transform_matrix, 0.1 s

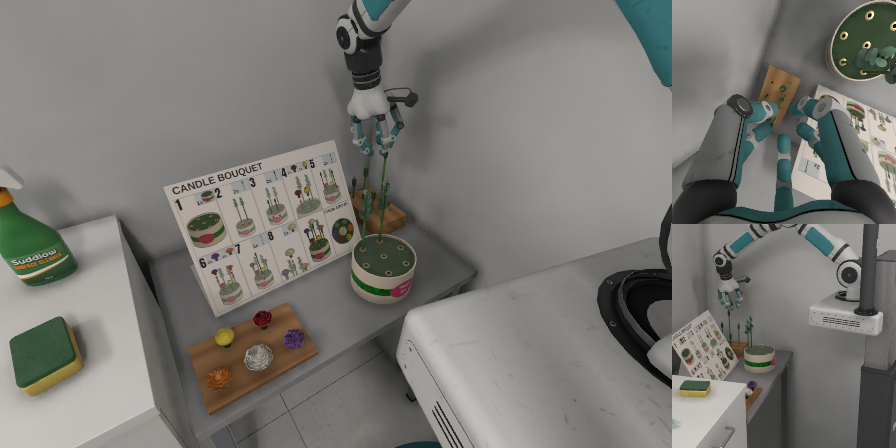R 687 -18 281, -1 -26 -97, 30 92 -25, 34, tips 0 -26 147, 23 -8 147, 14 20 147, -15 20 147, -23 -8 146. Camera 20 334 628, 73 -27 -62, -33 -94 2
matrix: -0.955 0.296 -0.012 0.687 0.289 0.921 -0.261 -0.018 -0.066 -0.252 -0.965 0.281; gripper: 0.034; thumb: 0.000 -0.026 0.147; index: 0.023 -0.008 0.147; middle: 0.014 0.020 0.147; ring: -0.015 0.020 0.147; little: -0.023 -0.008 0.146

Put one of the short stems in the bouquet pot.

matrix: -0.951 0.309 -0.025 0.714 0.304 0.911 -0.279 -0.035 -0.063 -0.273 -0.960 0.275; thumb: 0.000 -0.025 0.146; index: 0.024 -0.008 0.146; middle: 0.015 0.020 0.147; little: -0.024 -0.008 0.146
